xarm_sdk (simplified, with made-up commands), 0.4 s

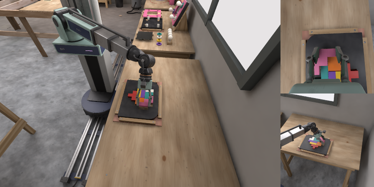R 527 572 66, 56 0 -83, 0 -100 0, 50. Camera 977 604 642, -67 -8 -74, -11 99 0
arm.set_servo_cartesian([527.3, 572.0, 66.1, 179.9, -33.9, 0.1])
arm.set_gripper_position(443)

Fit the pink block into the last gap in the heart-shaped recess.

arm.set_servo_cartesian([527.4, 572.0, 54.5, 179.9, -33.9, 0.1])
arm.set_gripper_position(346)
